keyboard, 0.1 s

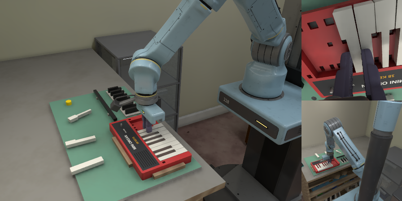R -12 468 666, 0 100 -1, 46 -1 -89, 12. Base. Camera 514, 0 49 87, 100 0 0

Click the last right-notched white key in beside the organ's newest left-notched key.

> z10
